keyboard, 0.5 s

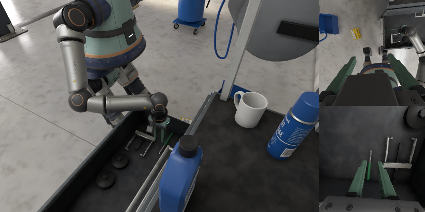R -4 768 566, 0 100 0, -87 0 49, 26. L 115 174 824, 0 100 0, -49 0 -87, 80. Camera 885, 0 71 71, 100 1 0

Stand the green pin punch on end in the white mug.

R> d2 f87 s6
